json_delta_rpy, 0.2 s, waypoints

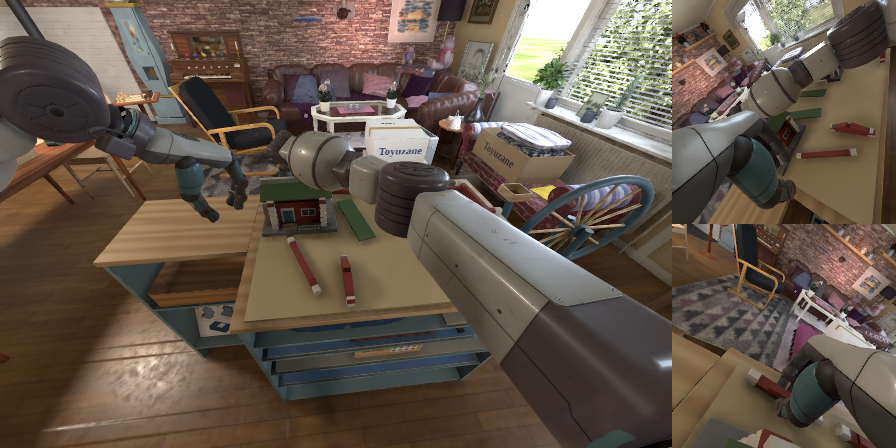R 1016 89 894, 0 0 -100, 100 -9 0, 15, tips 22 41 153, 30 77 154, 6 76 154. L 601 176 1132, 0 0 -100, -76 65 0, 31, tips 21 -32 153, 30 -83 155, 6 -83 155. Base. Head -6 42. Camera 213 -9 1416, 74 -8 -67, -11 -99 0

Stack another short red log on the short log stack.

{"right": {"position": {"x": 2.0, "y": -9.3, "z": 22.0}, "grip": 0.00, "thumb": {"thumb_x": 0.9, "thumb_y": 15.2, "thumb_z": -4.7}, "index": {"index_x": 0.0, "index_y": -11.0, "index_z": -3.0}, "middle": {"middle_x": 0.1, "middle_y": -5.8, "middle_z": -1.6}}, "left": {"position": {"x": -0.3, "y": -0.1, "z": 0.3}, "thumb": {"thumb_x": 0.2, "thumb_y": 0.6, "thumb_z": -0.1}, "index": {"index_x": 0.0, "index_y": -0.1, "index_z": 0.0}, "middle": {"middle_x": 0.0, "middle_y": 0.1, "middle_z": -0.1}}, "base": {"forward": 0.0, "left": -0.2, "turn_left": 0.0}}
